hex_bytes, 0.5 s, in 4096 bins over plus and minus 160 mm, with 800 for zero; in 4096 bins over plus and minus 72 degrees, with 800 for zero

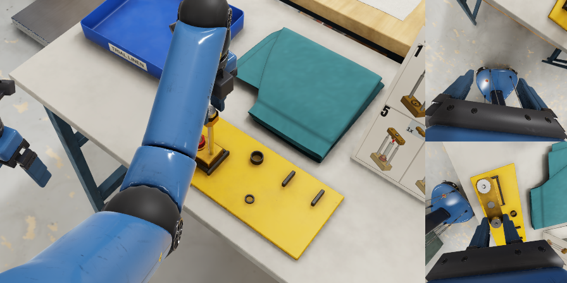R -21 729 562, 0 100 0, 71 0 71, 31. L -366 780 471, 11 99 4, 91 -9 -41, 94. Base. Camera 912, -2 83 56, 100 2 0

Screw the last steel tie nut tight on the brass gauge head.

8037FE7FD806804174AC4800800800800800800000800800800
